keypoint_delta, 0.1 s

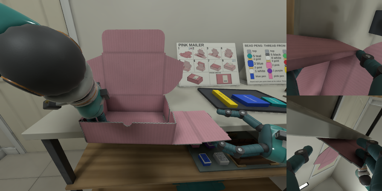R 233 215 244, -78 8 62, -53 45 -72, 85, tips 0 -52 145, 12 50 147, -12 51 147. L -134 179 284, -12 70 71, -22 -71 67, 85, tips 0 52 146, 12 -50 146, -12 -50 147. Base. Head 0 25. Camera 1051, 0 42 91, 100 0 0

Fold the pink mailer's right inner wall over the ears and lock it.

R496469502502507504496503494t500500500i500500500m500500500 L500509498498491509506510488t500500500i500470493m500500500 B500500500
